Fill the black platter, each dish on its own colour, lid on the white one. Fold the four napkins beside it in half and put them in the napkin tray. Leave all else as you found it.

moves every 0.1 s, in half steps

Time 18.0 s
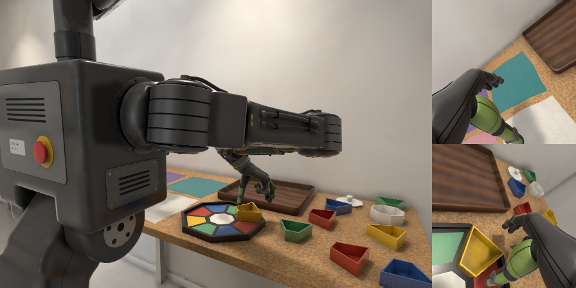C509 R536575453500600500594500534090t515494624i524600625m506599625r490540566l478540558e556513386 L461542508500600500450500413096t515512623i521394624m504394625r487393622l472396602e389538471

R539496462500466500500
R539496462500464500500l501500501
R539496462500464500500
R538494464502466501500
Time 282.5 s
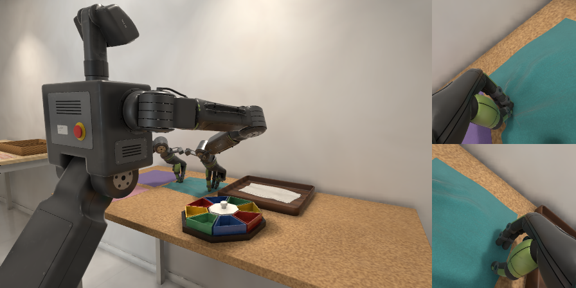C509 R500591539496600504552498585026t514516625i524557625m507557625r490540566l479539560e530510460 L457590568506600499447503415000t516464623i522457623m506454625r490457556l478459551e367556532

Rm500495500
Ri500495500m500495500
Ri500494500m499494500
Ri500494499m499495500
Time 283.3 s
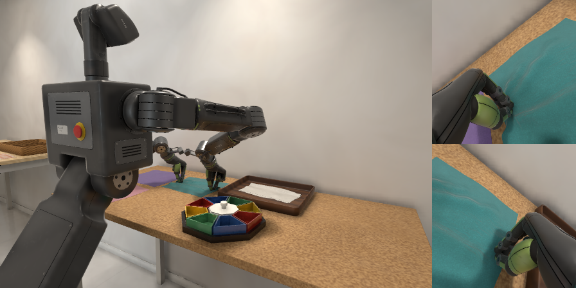C509 R500592539497600504552498585000t515535622i522542623m505542621r490540564l479539558e530511460 L457591568506600499447503415000t516464623i522457623m506454625r490457556l478459551e367556532

R499498498500500500500m498489494r500500497l501501497
Rt500499503i502504502m501506505r500500503l500500503 L499498498
Rt500501502i501503501
Rt500503502m501505503
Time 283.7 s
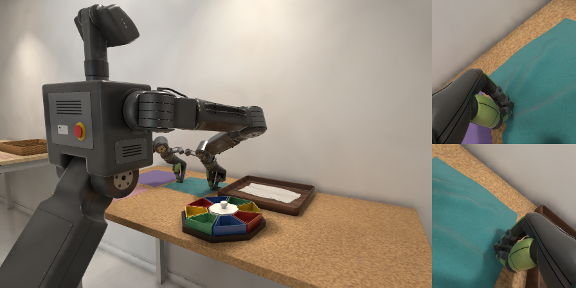C509 R500592539497600504552498585000t515537623i524546624m506543624r491540564l479539558e530510460 L457590568506600499447502415000t516464623i522457623m506454625r490457556l478459551e367556532

Rt500506500
hold
Rt500507500 Lt504468484
hold
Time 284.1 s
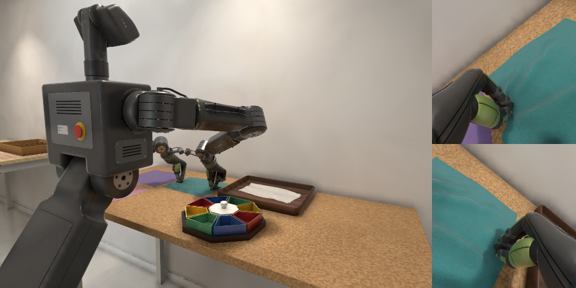C509 R500591539497600504552498585000t515538625i524548625m507546625r491540566l479539560e530510460 L457590568506600499447503415000t516463623i522456623m506454625r490457556l478459551e367556532

Rt500508499
Rt500513496i498497499m499496498r500500499l500500499
Rt502526489i496490496m498490494r500500497l500500497
R500504500t504537479i494484492m497484489
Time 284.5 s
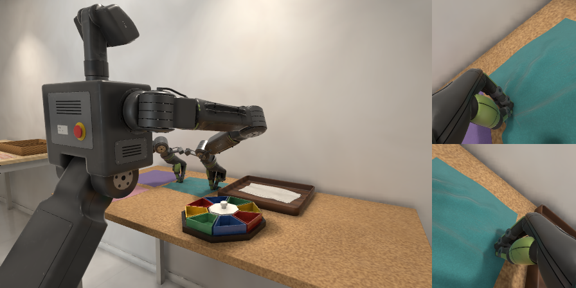C509 R500591539496600504552498585000t516542625i523549625m506546625r491540565l479539559e530510460 L457590568506600499447503415000t516463623i522456623m506454625r490457556l478459551e367556532

Rt504538478i494482491m497484489r500500497l501500497
Rt504536479r500500497
Rt504535480i493484492l501501498
Rr499500497l500500498
R499498498l500500498 L499496498
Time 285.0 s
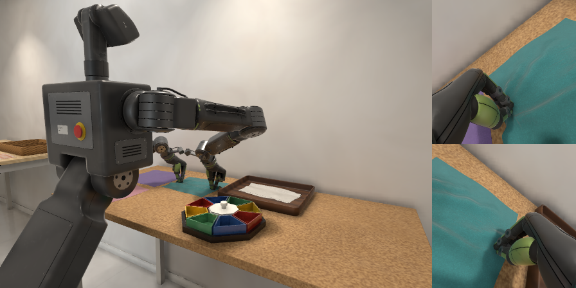C509 R500592539496600504552498585000t516544624i525548625m506544624r490540561l479540555e530510460 L457590568506600499447503415000t516463623i522456623m506454625r490457556l478459551e367556532

R500494500r500500497l500500498 L499492498
R500488500l500501498 L500486500
R501482497i493484492r500501498l500501498 L499482498
R501480497 L499480498
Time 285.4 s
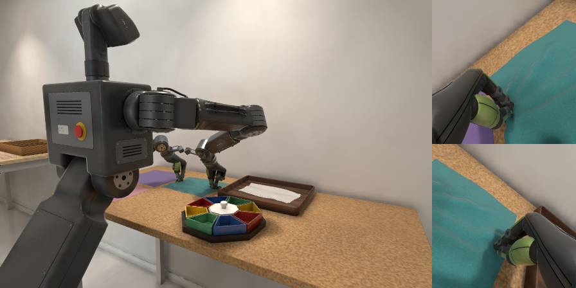C509 R500590539497600504552498585000t516544624i525548625m506544624r490540558l479541552e530509460 L457589568506600499447502415000t516463623i522456623m506454625r490457556l478459551e367555533

R501480497r500501499l500501499 L499480498
R499482498t499499500i499502500m500506501r500502500l500501500 L499482498
R499482498r500501503l500499503 L499484498
R500482500t499500500r500500506l501498505 L499482498
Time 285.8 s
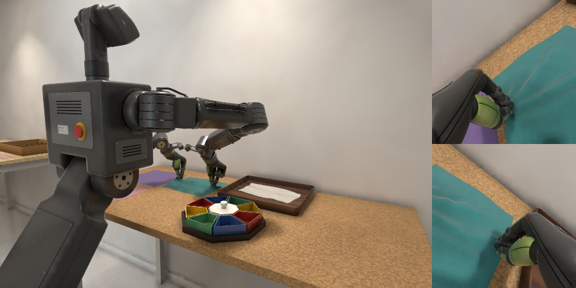C509 R500586539497600504552498585000t516543625i524551626m506548624r490542558l478541552e531507459 L457585568506600499447503415000t516463623i522456623m506454625r490457556l478459551e367554533

R500480500t502525489i496488495m499492495r499500501l501499501 L499482498
R499482498t502524489r499500497l501501498 L499484498
R501484497t501514495i498492497m500496498r500500497l500501498 L501484497
R499488498t500503499i500496499m501501501r500501497l500501498 L501488497
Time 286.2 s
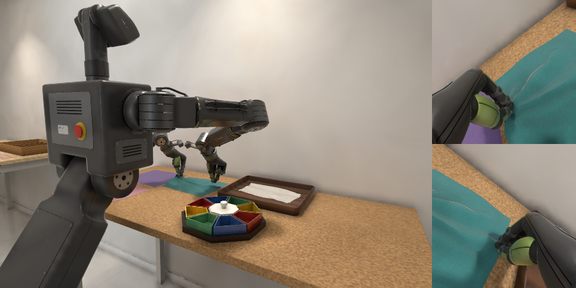C509 R500583539497600504552498585000t515546623i524552626m505547623r490541558l479541553e531505459 L457582568506600499447503415000t516463623i522456623m506454625r490457556l478459551e367553534

R499492498t499500499i500498499m501503501l500501498 L499492498
Rt499500499m500502501r500500501l500500501 L499494498
R499496498r500499503l501499503
Rt499502499r500499503 L499498498
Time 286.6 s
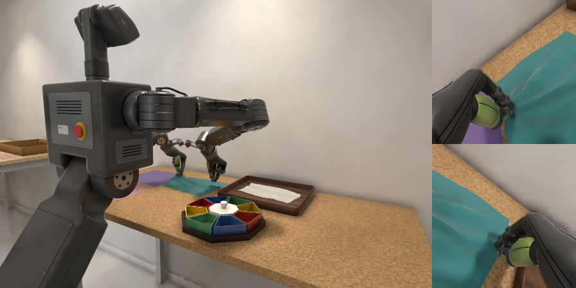C509 R500582539497600504552498585000t516544624i524552626m505549624r490541559l478541553e531505459 L457581568506600499447503415000t516463623i522456623m506454625r490457556l478459551e368553534

hold
Rm499502501r500500501
R500500500t499493500i501506501m500510502r500500502l500500502
R500504500t499479501i502518501m500522502r500499504
R498506501t500471500i501527501m500523501r500499505
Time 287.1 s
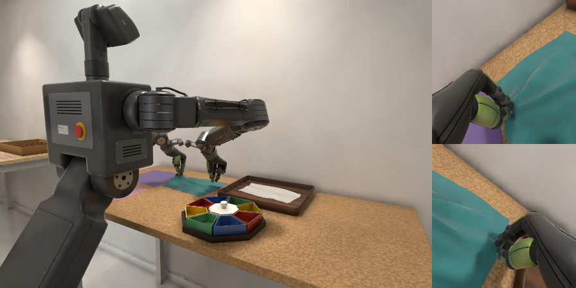C509 R500582539497600504552498585008t515536624i525559626m505559626r490541562l479540556e531505459 L457581568506600499447503415000t516463623i522456623m506454625r490457556l478459551e368553534

R498506501i499517500m501520500r500499503l500500502
R498508501t500488500i498510499r500500502
R498508501498500501500t500496500l500500502
R498508501t500499500
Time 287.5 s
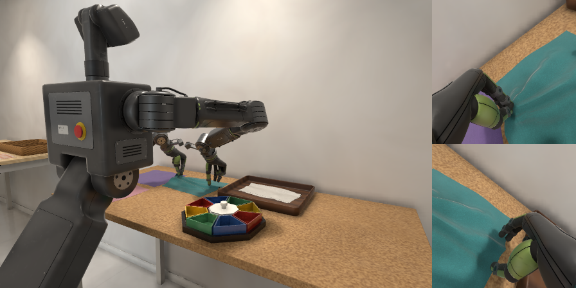C509 R500584540496600504552498585048t515514624i524577626m506579626r490540566l478540558e530506460 L457581568506600499447502415000t516463623i522456623m506454625r490457556l478459551e367553534

R498508501l500499501
R497510499t500501500m500499499
R499508498
R499508498
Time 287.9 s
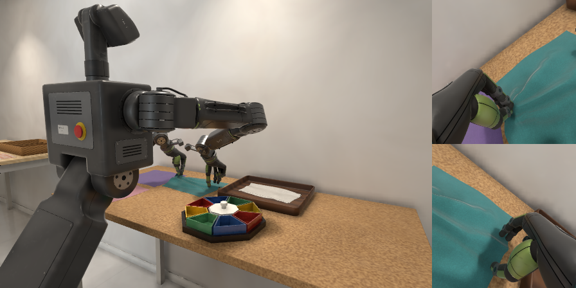C509 R500587540496600503552499585049t515515624i524579626m506578625r490540566l478539559e530507460 L457581568506600499447502415000t516463623i522456623m506454625r490457556l478459551e367553534

R500508500
R499508498
R499508498
hold
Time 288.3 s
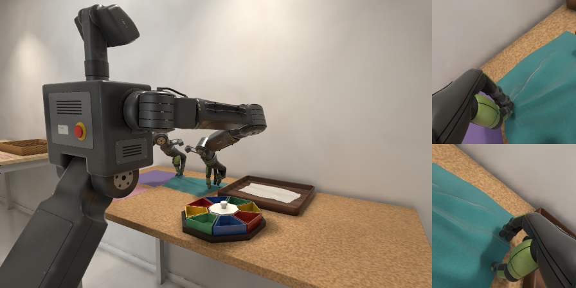C509 R500589540496600503552499585048t515515624i524579626m506578625r490540566l478539559e530509461 L457581568506600499447503415000t516463623i522456623m506454625r490457556l478459551e367553534

R499502498
hold
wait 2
R499498498
R499500498
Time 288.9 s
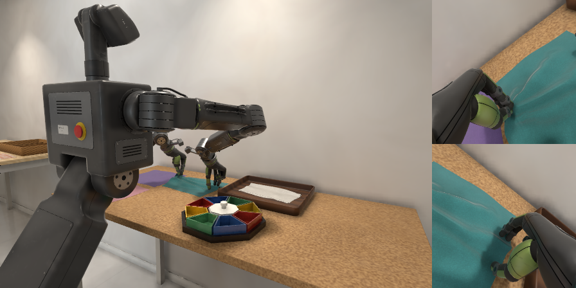C509 R500590540496600504552499585048t515515624i524579626m506578625r490540566l478539559e529509461 L457581568506600499447503415000t516463623i522456623m506454625r490457556l478459551e367553534

R499504498
R499504498
R499502498
R499502498
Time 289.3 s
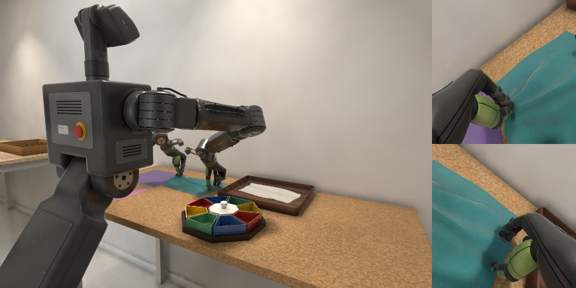C509 R500591540496600503552499585048t515515624i524579626m506578625r490540566l478539559e529510461 L457581568506600499447502415000t516463623i522456623m506454625r490457556l478459551e367553534

R499504498
R499504498
R499502498
R499502498
R499504498
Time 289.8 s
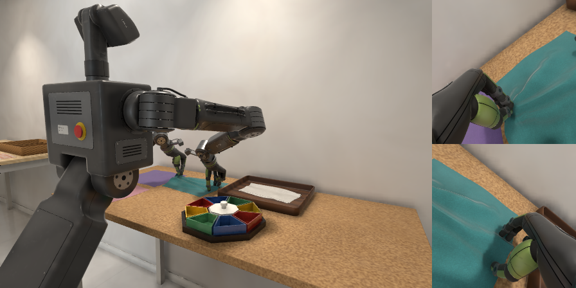C509 R500592540496600504552499585048t515515624i524579626m506578625r490540566l478539559e529511461 L457581568506600499447503415000t516463623i522456623m506454625r490457556l478459551e368553534

Rm501501501
Rt500501501
hold
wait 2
R499504498498500501500
